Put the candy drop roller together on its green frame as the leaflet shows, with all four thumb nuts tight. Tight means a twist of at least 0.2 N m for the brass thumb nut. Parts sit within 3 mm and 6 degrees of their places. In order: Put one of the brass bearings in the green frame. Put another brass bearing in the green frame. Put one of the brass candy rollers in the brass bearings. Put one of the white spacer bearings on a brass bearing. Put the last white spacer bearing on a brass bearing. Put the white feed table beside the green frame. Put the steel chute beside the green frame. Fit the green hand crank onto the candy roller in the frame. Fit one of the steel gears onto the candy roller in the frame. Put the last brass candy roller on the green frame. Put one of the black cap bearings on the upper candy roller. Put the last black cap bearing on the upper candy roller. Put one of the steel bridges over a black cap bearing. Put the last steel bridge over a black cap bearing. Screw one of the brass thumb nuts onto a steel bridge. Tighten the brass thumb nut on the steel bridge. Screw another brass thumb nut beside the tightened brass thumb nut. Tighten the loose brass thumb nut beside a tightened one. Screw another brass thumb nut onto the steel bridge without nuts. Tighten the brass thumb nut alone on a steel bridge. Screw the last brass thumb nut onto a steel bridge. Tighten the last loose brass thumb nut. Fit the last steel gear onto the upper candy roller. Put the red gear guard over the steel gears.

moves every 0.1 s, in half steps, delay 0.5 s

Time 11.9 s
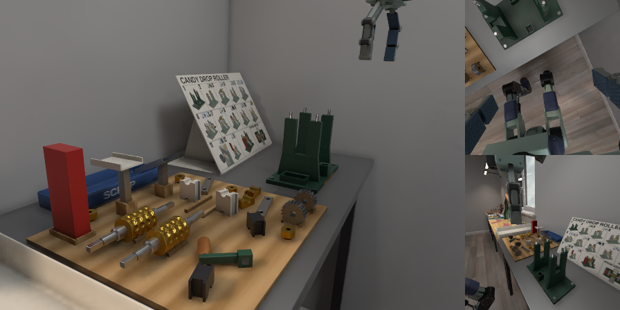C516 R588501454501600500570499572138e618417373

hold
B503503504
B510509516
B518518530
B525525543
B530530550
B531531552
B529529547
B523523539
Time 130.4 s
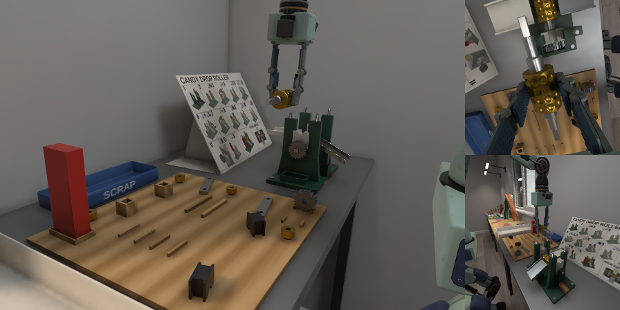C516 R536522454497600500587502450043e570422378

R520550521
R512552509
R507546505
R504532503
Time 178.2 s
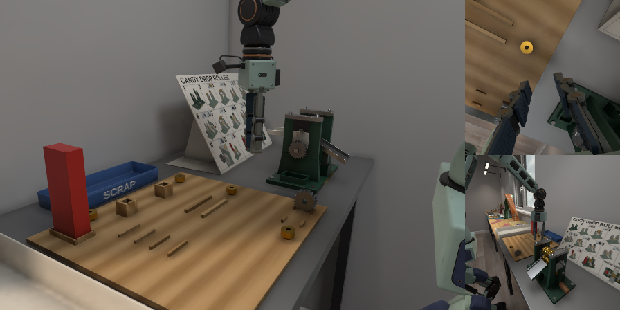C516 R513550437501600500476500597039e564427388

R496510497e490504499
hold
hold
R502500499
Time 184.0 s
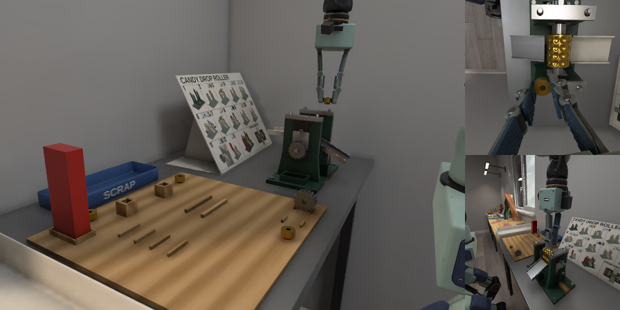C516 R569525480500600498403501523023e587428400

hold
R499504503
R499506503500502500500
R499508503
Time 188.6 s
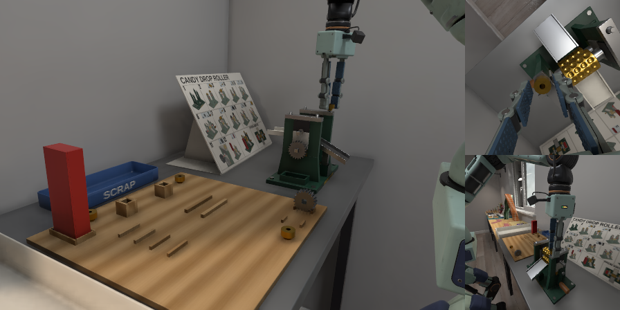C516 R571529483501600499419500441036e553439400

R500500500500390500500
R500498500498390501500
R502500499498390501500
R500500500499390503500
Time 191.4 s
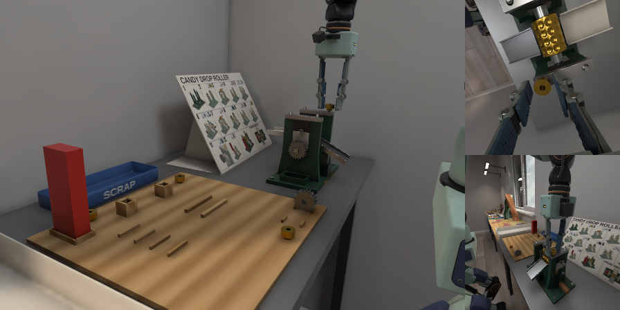C516 R571529483501600499418501558036e586430403

hold
R500502500502524499500
R500502500502570499500
R500500500500600500500
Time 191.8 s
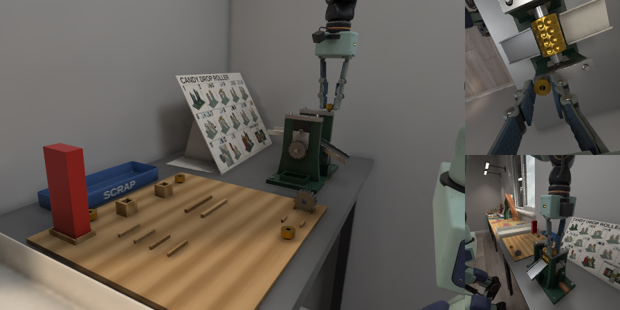C516 R571529483501600499419501558025e586430403

R500500500499610498500
R500500500499610498500
R500500500499610498500e471502498
R500500500499610498500
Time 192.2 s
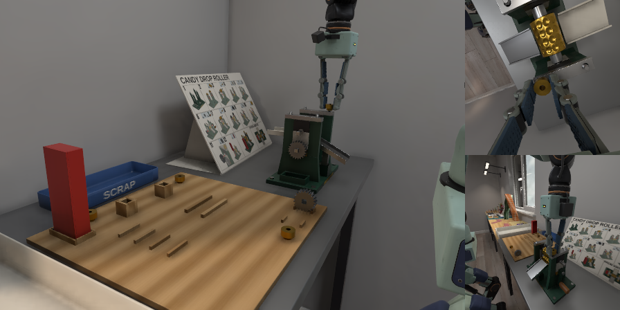C516 R571529483501600499423501564025e586429402

R500500500499612498500
R500500500499610498500
R500500500499610498500
R500500500499612498500
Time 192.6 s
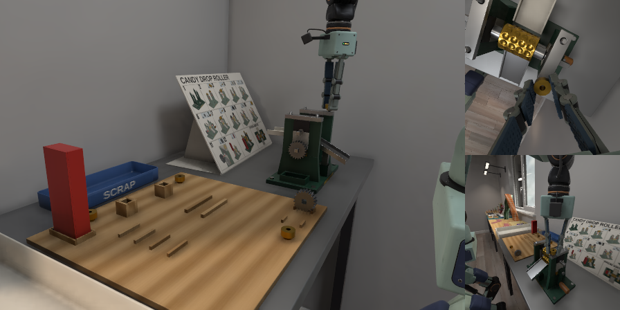C516 R571529483500600499492501600025e582429402

R500500500501610497500
R500500500501610497500
R500500500502612499500
R500498500500612500500
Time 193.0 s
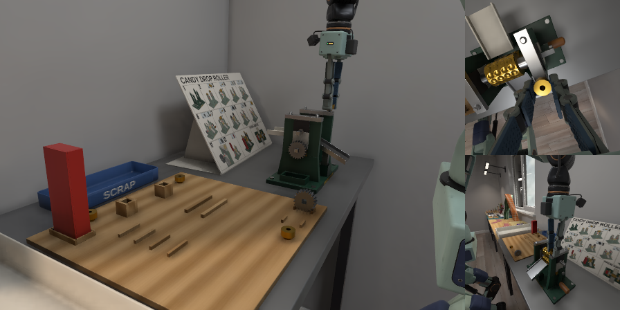C516 R571530483500600499568500573025e576430401

R500498500499610498500
R500498500499610498500
R498498501501612497500
R498498501501610497500
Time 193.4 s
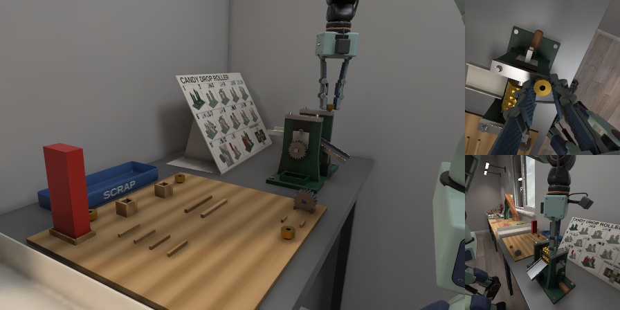C516 R571530483501600499600499498025e572431400

R498498501501610497500
R498498501500610500500
R498498501500610500500e463518500
R499498503501610497500
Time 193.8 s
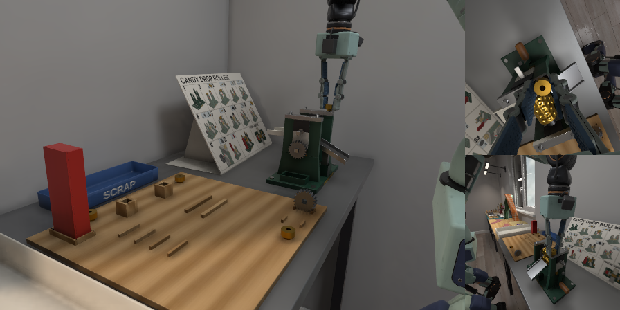C516 R571530483500600499565499424025e567432400

R499498503501610497500
R499496503500586500500
R499496503500542500500
hold
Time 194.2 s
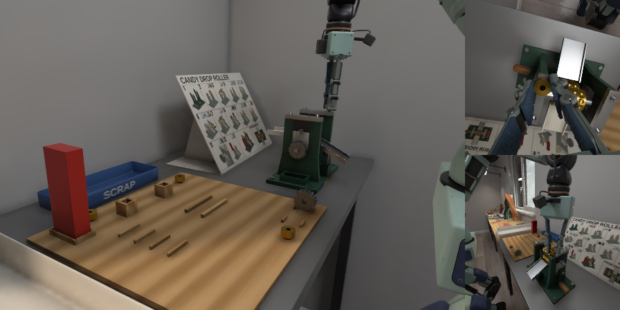C516 R571530483500600499488499401025e561435400

hold
R499496503502498499514
R499498503502498499511
hold
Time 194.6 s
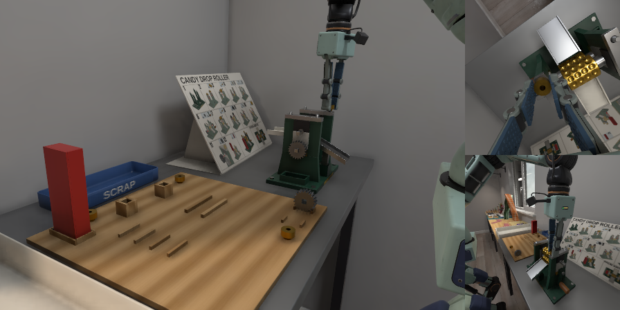C516 R571530482500600499422499437025e553439400

hold
R502500499500492500500
R501500497498454501500
R499500498498412501500
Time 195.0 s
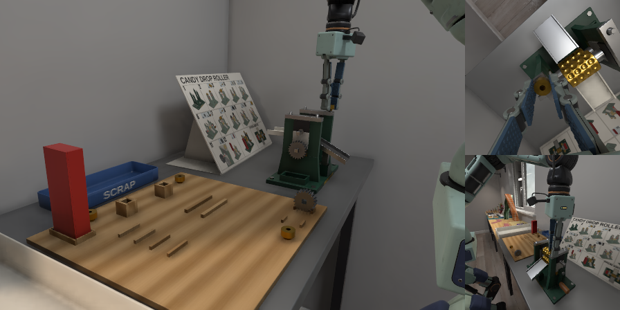C516 R571530482501600498419500441025e553439400

R500500500501392502500
R500500500501390502500
R502500499500390500500
R500500500500390500500
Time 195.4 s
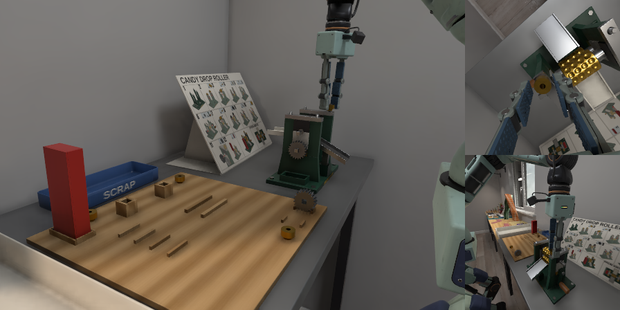C516 R571529483501600499421501439036e553439400

R500500500498388501500
R500500500498388501500
R500500500499390503500
R500500500499390503500
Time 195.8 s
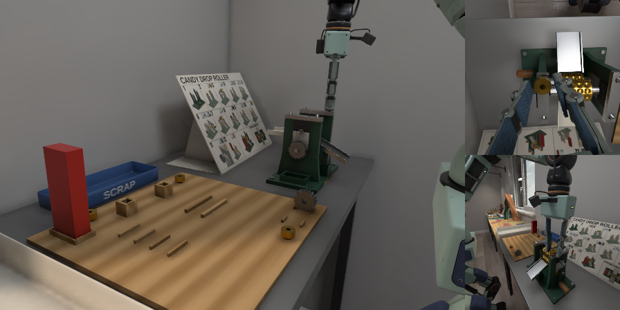C516 R571530483501600499482499402036e560435399

R500500500501390502500
R500500500500390500500
R502500499500390500500
R500500500499388503500
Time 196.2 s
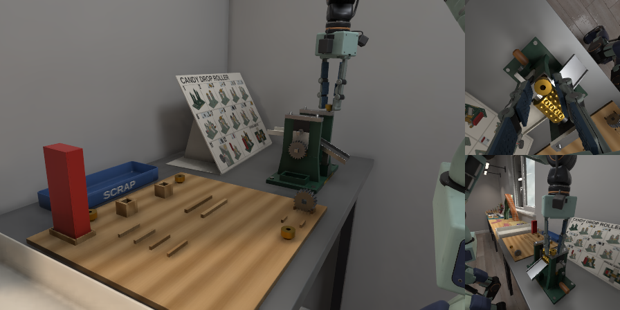C516 R571530483501600499562498421036e566433400

R500500500499388503500
R500500500500390500500
R500500500500390500500
R500500500501390502500
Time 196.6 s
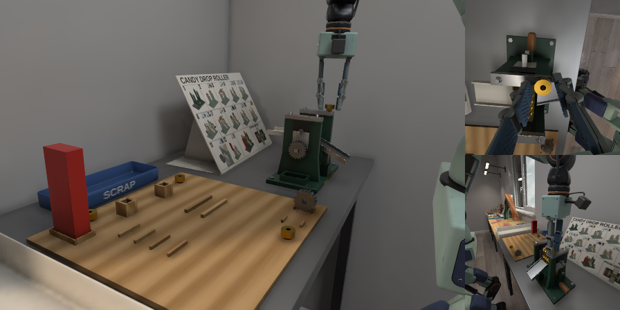C516 R571530483501600499600499492036e572431400

R500500500501390502500
R499500498498390501500
R500500500498390501500
R500500500501390502500
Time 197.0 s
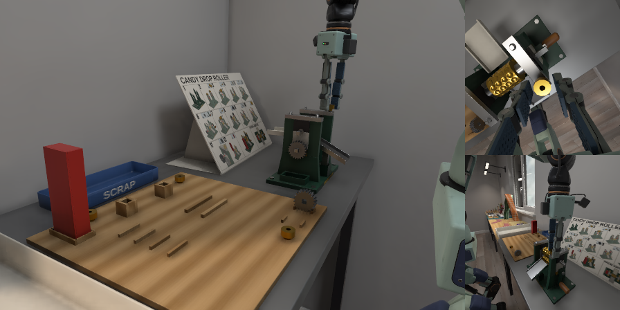C516 R571530483501600499572500570036e577430401

R500500500501390502500
R500500500500398500500
R500500500500436500500
hold
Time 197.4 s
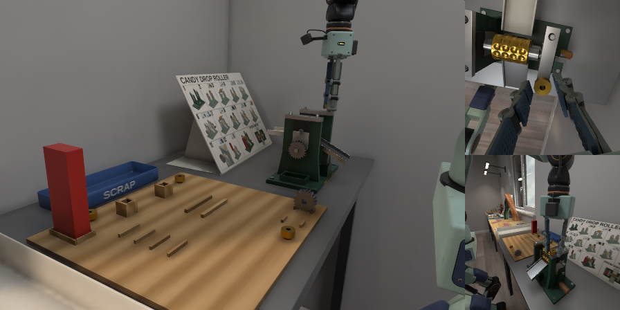C516 R571530483501600499496501600036e581430402

R500500500
R500502500500500500477
hold
hold
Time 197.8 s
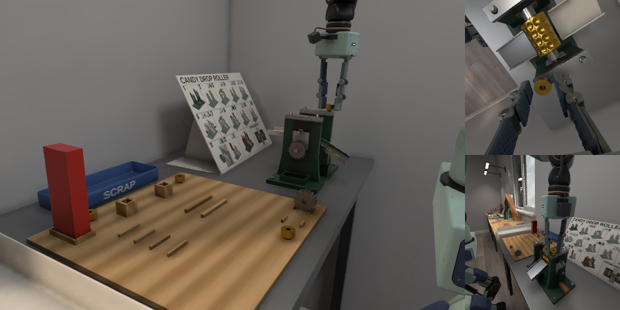C516 R571530483501600499425501566036e586429402

R500500500
hold
hold
R500500500500508500500
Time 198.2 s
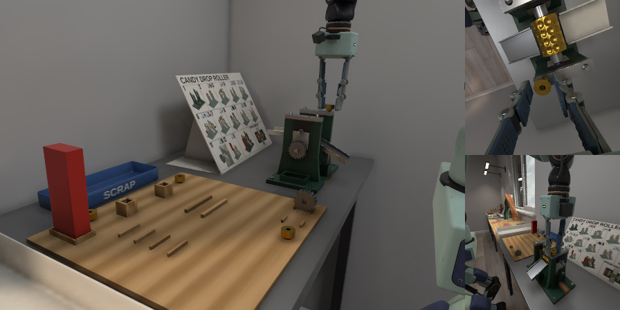C516 R571530483501600499419501558036e586429402

R500500500500548500500
R500500500500588500500
R500500500499606498500
R500500500499612498500
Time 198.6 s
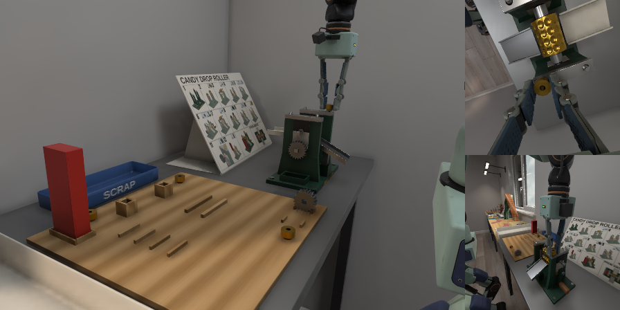C516 R571530483501600499419501558024e586429402

R500500500499610498500
R500500500499610498500
R500500500499612498500e472502495
R500500500501612497500
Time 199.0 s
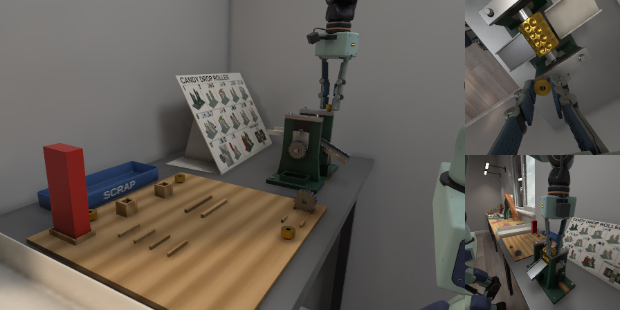C516 R571530483501600499443501582024e585429402

R500500500501612497500
R500500500500610500500
R500500500500612500500
R500498500499610498500
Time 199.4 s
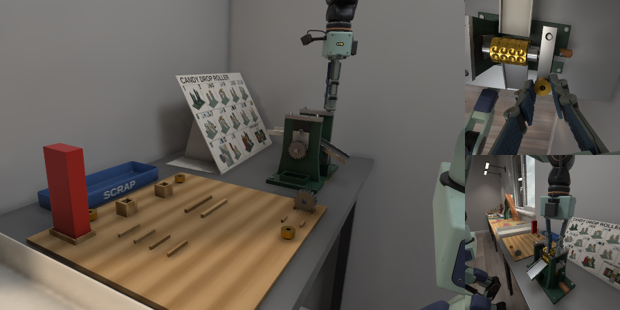C516 R571530483501600499523501597024e580430402

R500498500499610498500
R500498500501612497500
R500498500501612497500
R500498500501610497500
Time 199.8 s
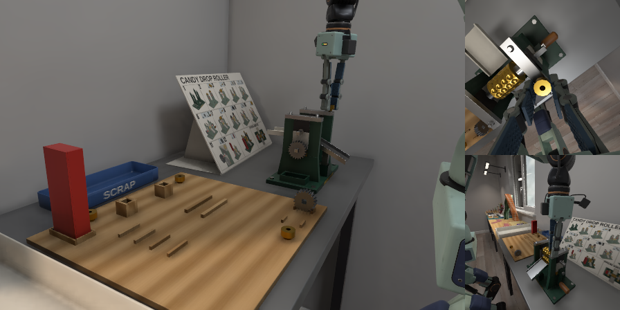C516 R571530483500600499588500548024e575430401

R500498500499610498500
R498498501500610500500
R498498501502610499500
R498498501501612497500
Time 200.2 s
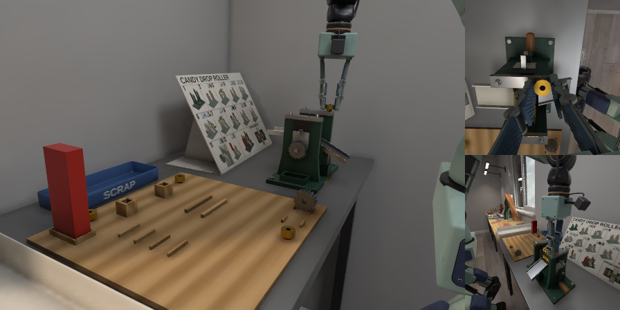C516 R571530483500600499594499467024e570431400

R498498501499612498500e463518500
R499498503500610500500
R499498503502610499500
R499496503501602497500
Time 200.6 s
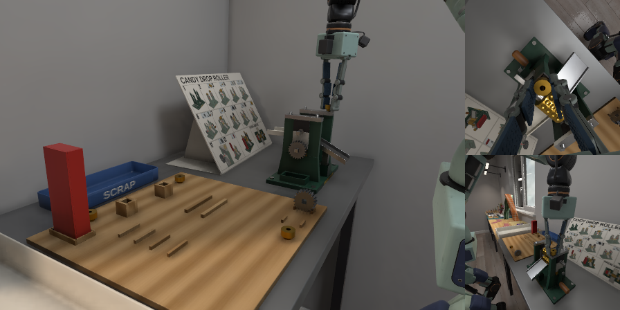C516 R571530483500600499539499408024e565433400

R499496503502566499500
R499496503500524500500
hold
hold
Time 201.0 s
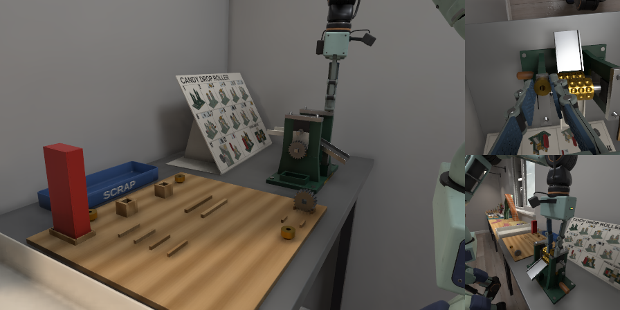C516 R571530483500600499457499410024e557436400

R498496501502498499514
R500496500502498499512
R500498500
hold
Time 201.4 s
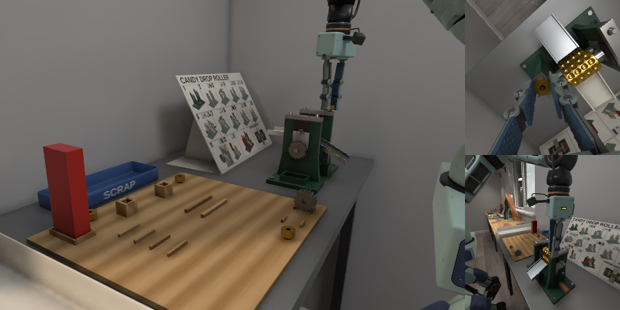C516 R571530483501600499419500441024e553439400

R500502500500492500500
R502502499498454501500
R502500499498412501500
R500500500501392502500
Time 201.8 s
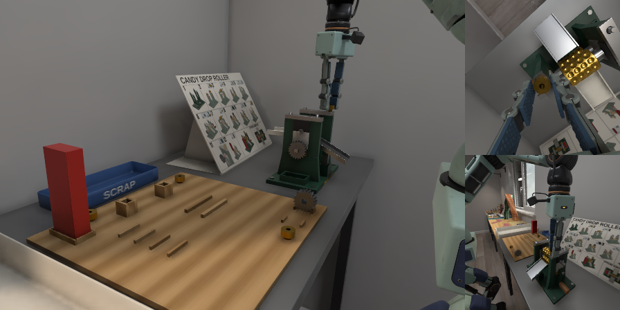C516 R571529483501600499419501441034e553439400

R500500500501390502500
R500500500498390501500
R500500500498390501500
R500500500501392502500
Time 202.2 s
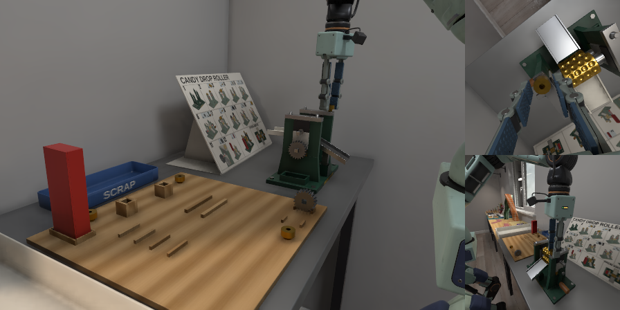C516 R571530483501600499429500430036e554438400

R502500499501390502500
R500500500500388500500
R500500500498390501500
R499498498498392501500
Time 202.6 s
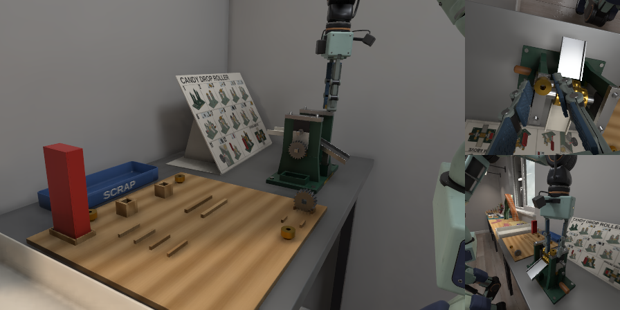C516 R571530483501600499504499400036e562434400

R500500500499390503500
R500500500501390502500
R500500500501388502500
R499500498500390500500
